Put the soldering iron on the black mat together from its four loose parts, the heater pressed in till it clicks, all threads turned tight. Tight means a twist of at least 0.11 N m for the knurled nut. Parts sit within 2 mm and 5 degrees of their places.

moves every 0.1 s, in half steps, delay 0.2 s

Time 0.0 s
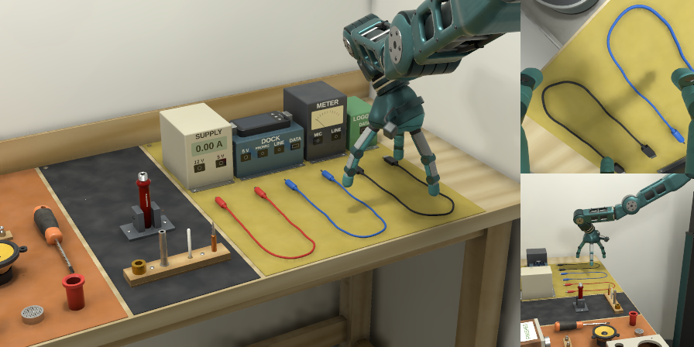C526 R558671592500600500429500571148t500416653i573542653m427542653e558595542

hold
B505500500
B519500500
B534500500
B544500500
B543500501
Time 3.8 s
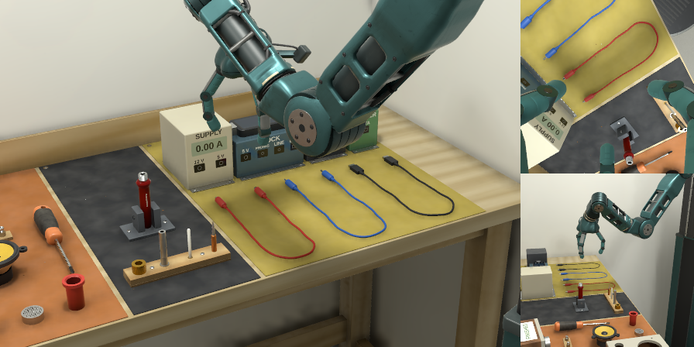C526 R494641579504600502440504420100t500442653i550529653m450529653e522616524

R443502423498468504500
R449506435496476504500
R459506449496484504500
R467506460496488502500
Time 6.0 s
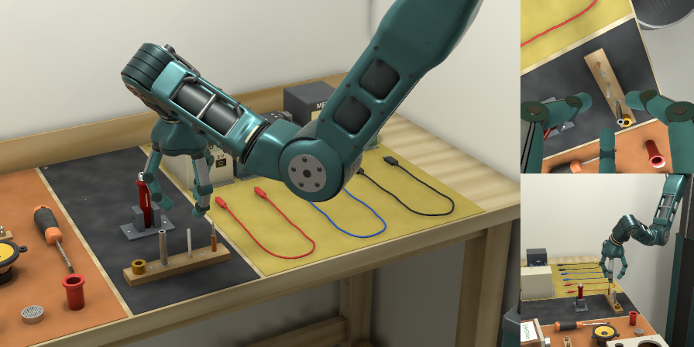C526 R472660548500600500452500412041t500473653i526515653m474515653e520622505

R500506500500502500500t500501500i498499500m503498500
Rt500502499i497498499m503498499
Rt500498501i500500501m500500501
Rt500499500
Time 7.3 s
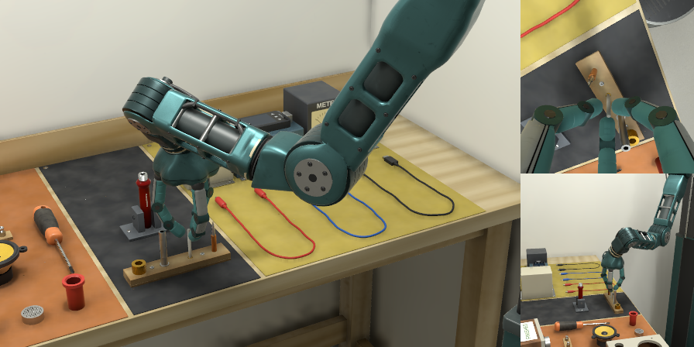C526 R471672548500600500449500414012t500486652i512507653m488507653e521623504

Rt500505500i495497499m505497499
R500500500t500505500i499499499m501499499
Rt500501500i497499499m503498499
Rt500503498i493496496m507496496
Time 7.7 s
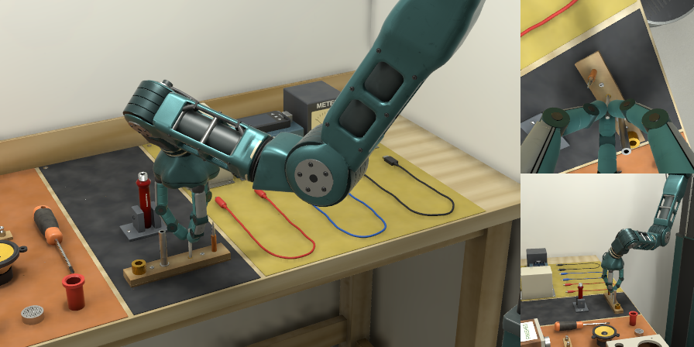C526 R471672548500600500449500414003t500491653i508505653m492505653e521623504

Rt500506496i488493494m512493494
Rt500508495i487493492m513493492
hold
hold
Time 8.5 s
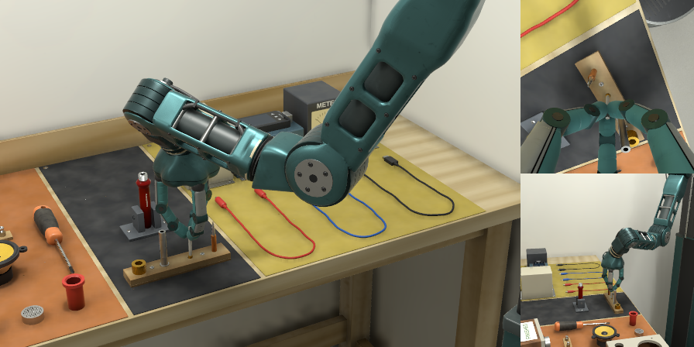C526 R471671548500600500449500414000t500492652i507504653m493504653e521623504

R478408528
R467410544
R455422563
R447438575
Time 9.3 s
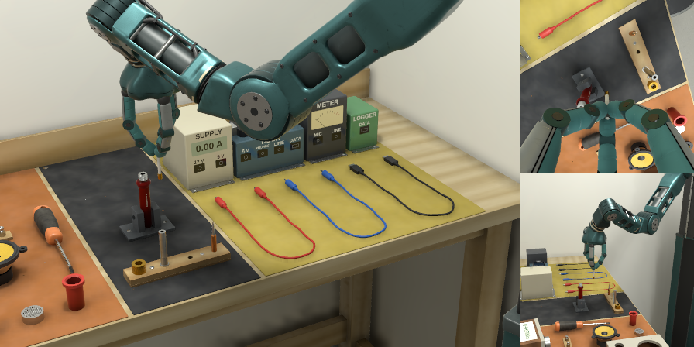C526 R458643567500600500449500414000t500492652i507504653m493504653e504606518

R476506530
R486508516
hold
R500502502
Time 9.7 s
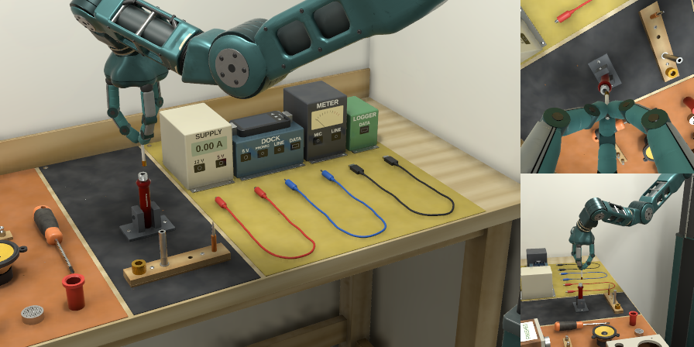C526 R451643576500600500449500414000t500492652i507504653m493504653e497594525

R500500500
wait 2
R498504500
R498508500
R498510500
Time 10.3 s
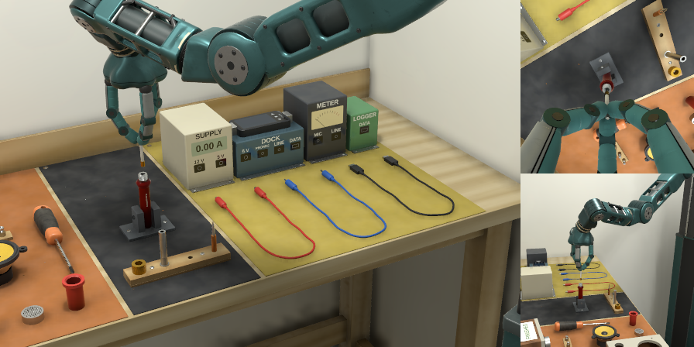C526 R451643576500600500449500414000t500492652i507504653m493504653e497594525

R498510500
R498508500
R500508500
R500510500
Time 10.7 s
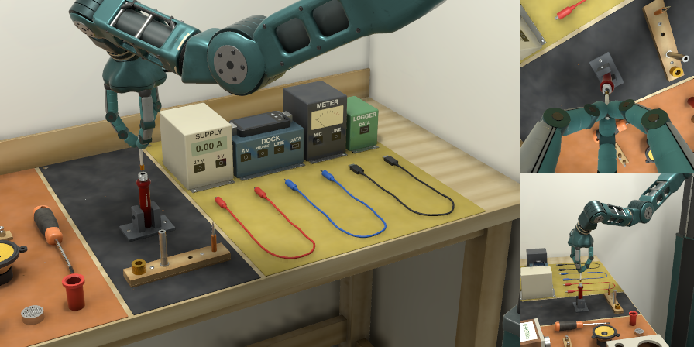C526 R450645576500600500449500414000t500492652i507504653m493504653e497593525

R500510500
R500510500
R500510500
R502510502
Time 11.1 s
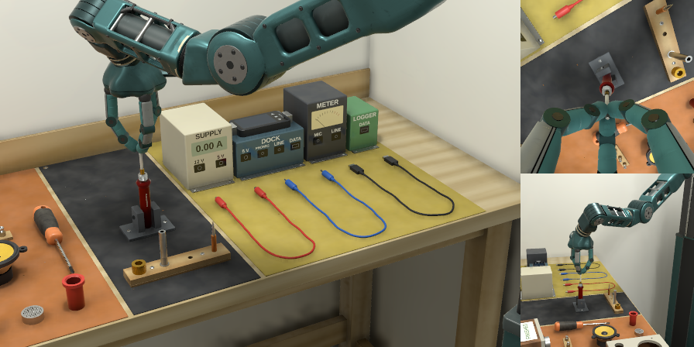C526 R450647576500600500449500414000t500492652i507504653m493504653e497593525

R500508502
hold
hold
hold
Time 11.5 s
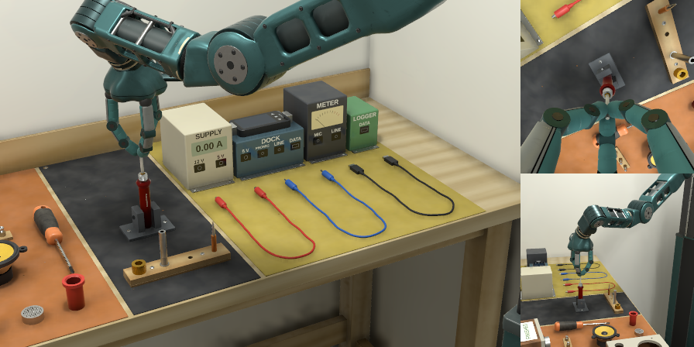C526 R450649577500600500449500414000t500492652i507504652m493504653e497593525

R500508500
R500512500
R502514500
R502518500
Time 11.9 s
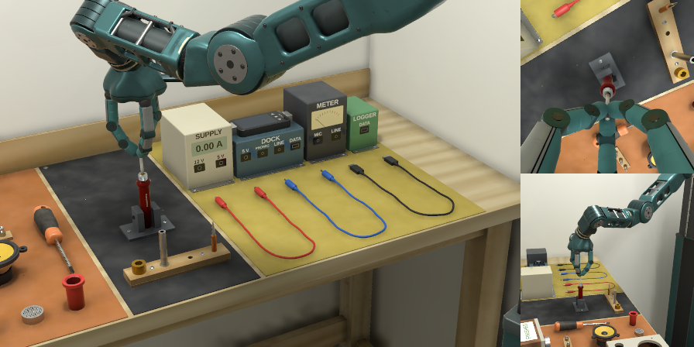C526 R450649577500600500449500414000t500492652i507504652m493504652e497593525

R502520500
R500522500
hold
hold
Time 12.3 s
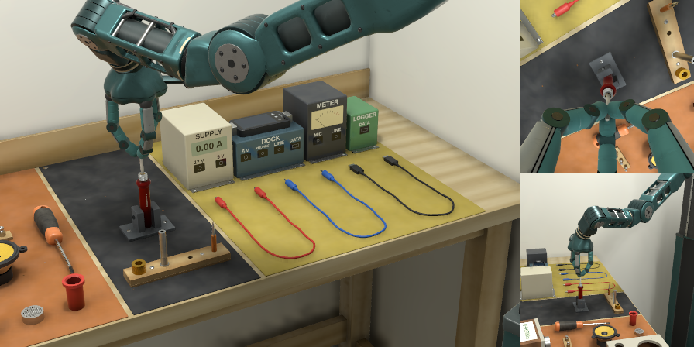C526 R450650577499600501449500414000t500492651i507504652m493504652e497593526

R500514500
R500508500
R500502500
R502498500
R502498500
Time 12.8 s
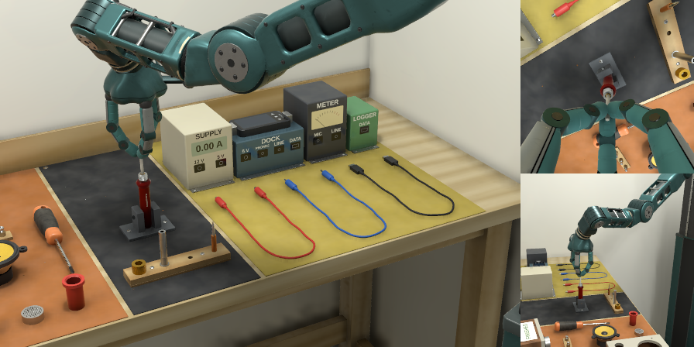C526 R450650577499600501449500414000t500492651i507504652m493504652e497593526

R500496500
hold
hold
R500496500t500506497i491495495m509495495
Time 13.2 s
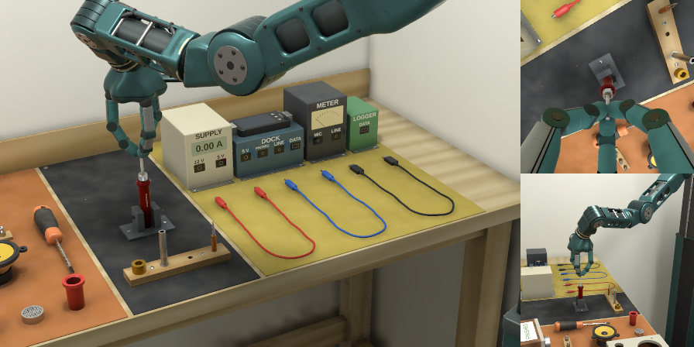C526 R450649576500600500449500414000t500492651i507504652m493504652e497593525

R500494500t500502499i497498498m503498498
R500486500t500499500i501500500m499500500
R502478498t500499500m499501500
R512470490t500498500i501501500m499501500
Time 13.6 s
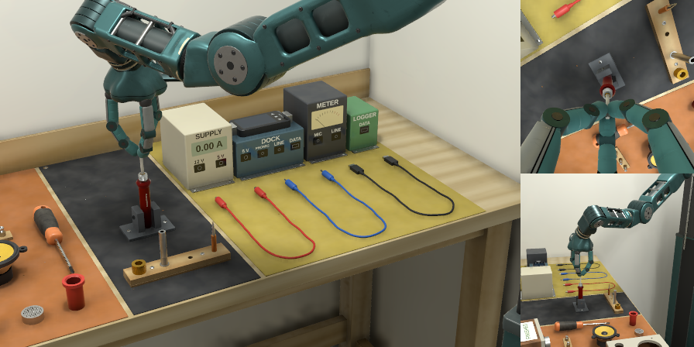C526 R450649576500600500449500414002t500491652i508505653m492505653e497594525

R530472478t500498499i501501499m498501499
R551482459t500493500i506503500m494504500
R569496443t500488501i510506500m489506500
R577512435t500485501i513507500m487508500
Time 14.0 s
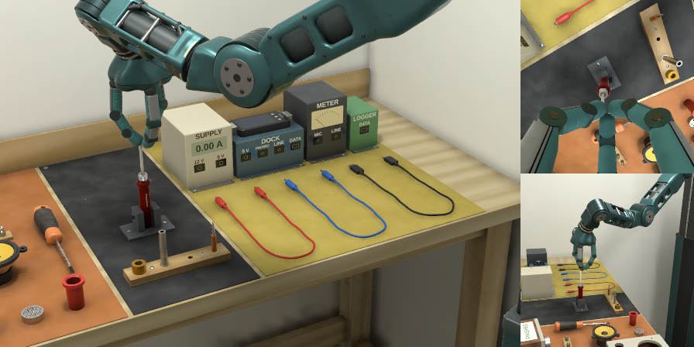C526 R454643574499600501449500414005t500489651i510506652m491505652e499597524

R579524437
R573540441
R565554447
R551564459
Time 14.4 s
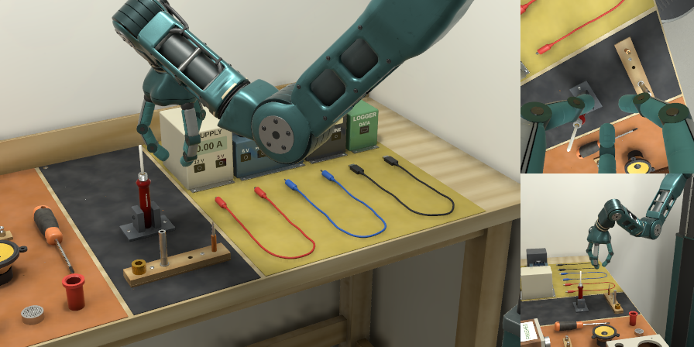C526 R470646561499600501449500414034t500474652i522512652m478513652e511613515

R536566471
R520560484
R510550492
R504534496
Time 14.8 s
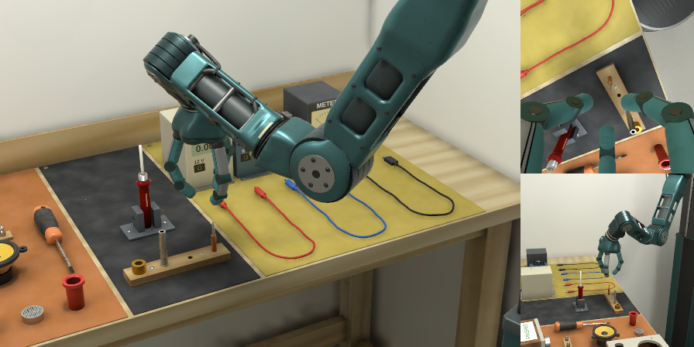C526 R480659553500600500449500414037t500473652i523513652m477513652e523624507

R500520498
R500510500
hold
hold
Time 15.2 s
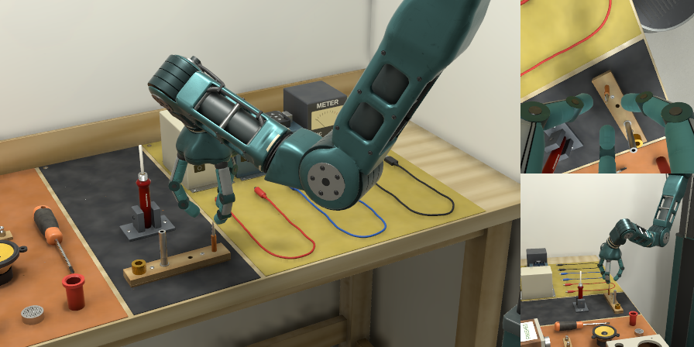C526 R480665552500600500449500414037t500473652i523513652m477513652e526625505

hold
R500508502t500505500i496498500m504498500
R500518502
R502534500t500505500i496498500
R502546500t500505500i496498500m504498500
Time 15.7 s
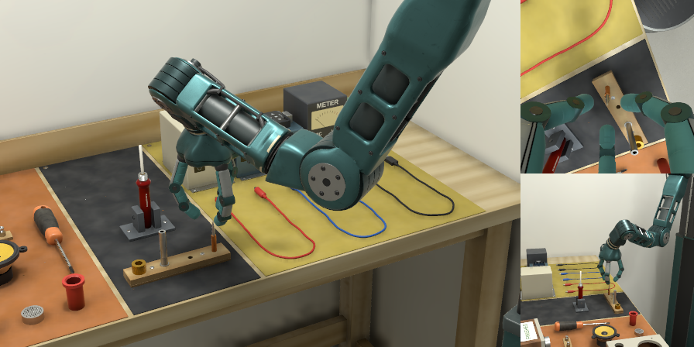C526 R480666552500600500449500414034t500475652i522512652m478513652e526625505

R502546500t500505500i496498500m504498500
R500538500t500505500i496498500m504498500
R500526500t500505500i496498500m504498500
R500516500t500505500i496498500m504498500
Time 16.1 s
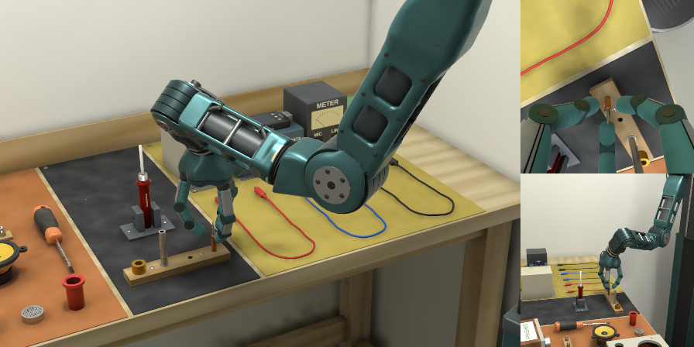C526 R481675552500600500449500414023t500482652i517510652m482510652e528626504

R500508500t500505500i496498500m504498500
Rt500505500i496497500m504498500
Rt500505500i496497500m504498500
Rt500505500i495497500m504498500
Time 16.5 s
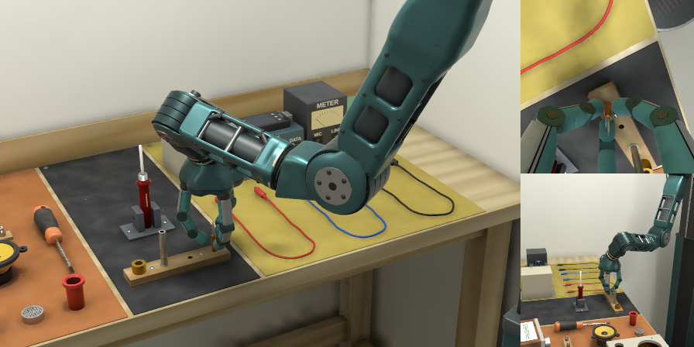C526 R481678552500600500449500414012t500488652i513507653m487508652e528626504

Rt500505500i495497500m504498500
Rt500502499i497498499m502499499
Rt500504497i493496495m507496496
Rt500505496i492496494m508496495
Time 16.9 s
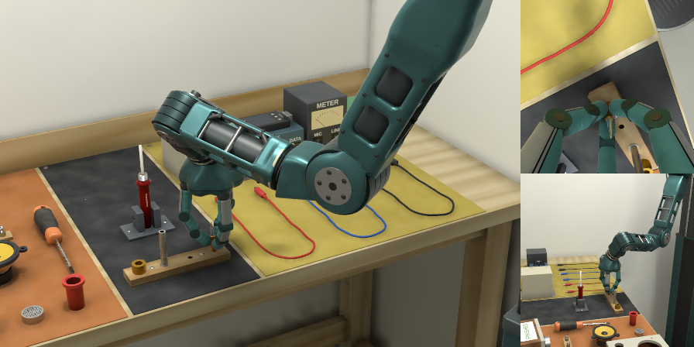C526 R481678552500600500449500414005t500492653i510506654m489506653e528626504

Ri493496495
Rm507496496
R500498500t500504498
R500488500
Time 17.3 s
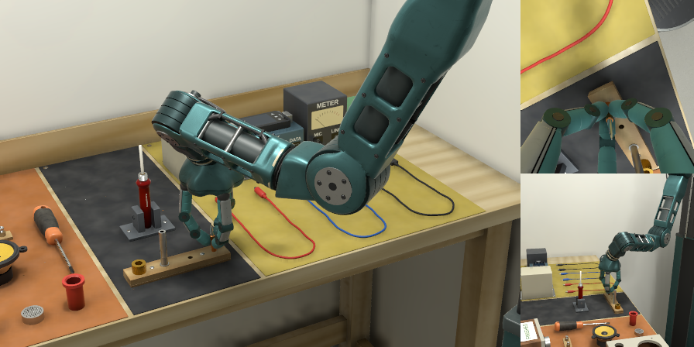C526 R481678552500600500449500414004t500492652i509505652m490506652e528626504

R500472500
R498444502
R494420506
R484404514
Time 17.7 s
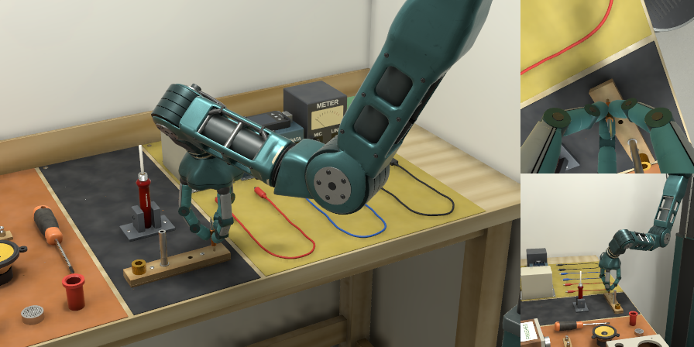C526 R481674552500600500449500414004t500492652i509505652m490506652e528626504

R472400522
R458404533
R449412541
R437426551
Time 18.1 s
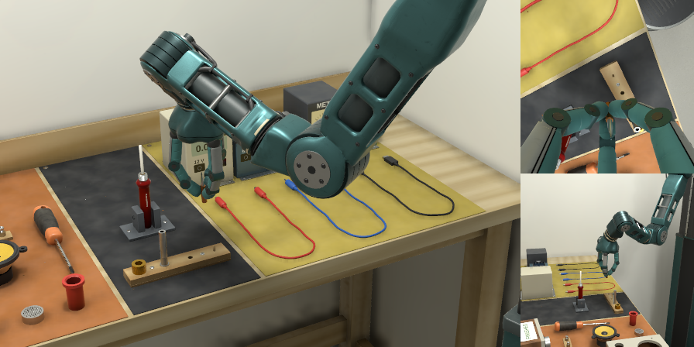C526 R476655556499600500449500414004t500492652i509505652m490506652e522623508

R429442559
R429460559
R435474555
R445488545
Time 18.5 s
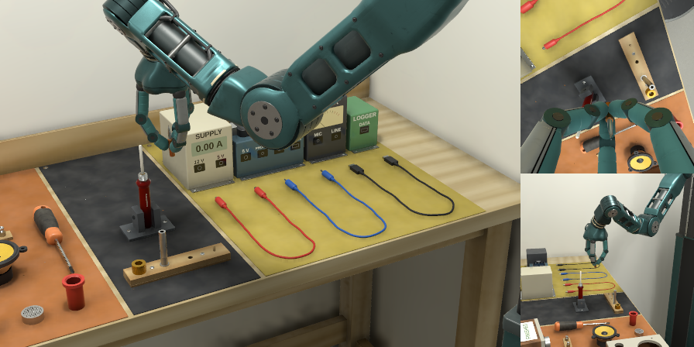C526 R463640567500600500449500414004t500492652i509505652m490506652e507610518

R454498535
R470504522
R482506512
R494506506
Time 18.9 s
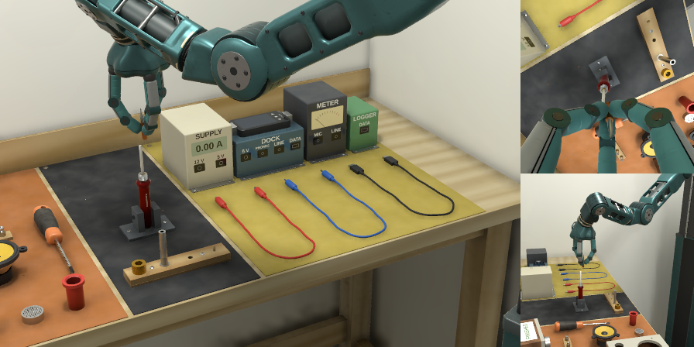C526 R452638575500600500449500414004t500492652i509505652m490506652e498595525

hold
R500500500
hold
hold
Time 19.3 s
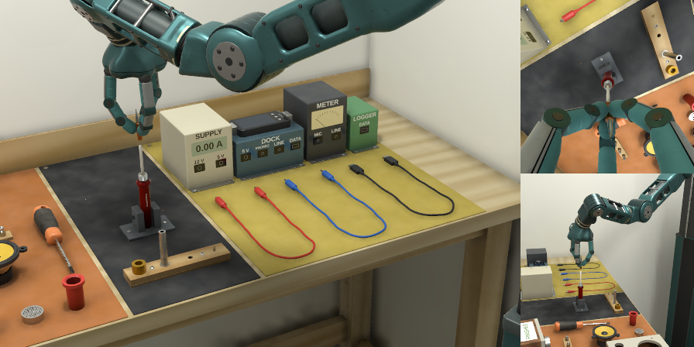C526 R451639577500600500449500414004t500492652i509505652m490506652e497592526

R500504500
R498508500
R498512500
R498510500
R500510500
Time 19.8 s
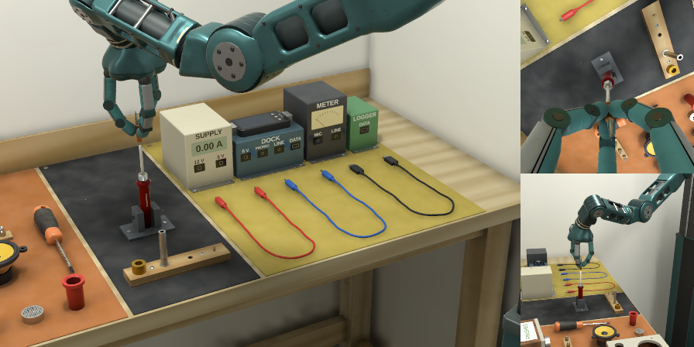C526 R451640577500600500449500414004t500492652i509505652m490506652e497592526

R500510500
R502510500
R502510500t500503499i493497497m508496496
R500512502
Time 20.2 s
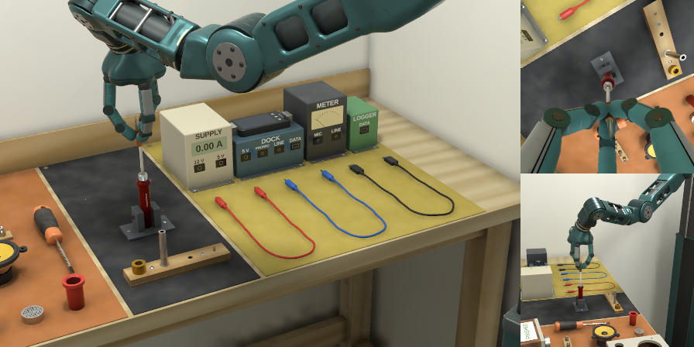C526 R450642577500600500449500414004t500492652i509505652m490506652e497593526

R500512502
R500510500
R502510500
R502512500
